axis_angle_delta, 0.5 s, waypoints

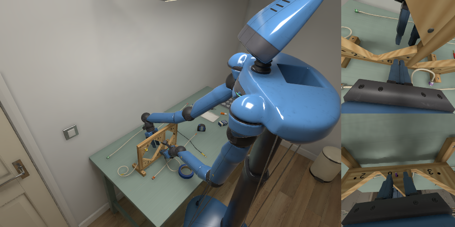R 536 -183 115, -38 25 -89, -43 -90 -7, 30. L 478 -139 96, 64 -42 -64, -50 -86 6, 4. Base. Camera 252 850 1215, 14 -79 -60, -98 -20 4

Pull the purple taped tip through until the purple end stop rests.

right position: -0.4 1.0 -3.2; rotation: 0.49 0.73 0.48 1.6; gripper: 0.0
left position: 0.0 0.0 0.0; rotation: 0.84 0.32 -0.44 0.1; gripper: 0.0
base: 0.0 0.0 0.0
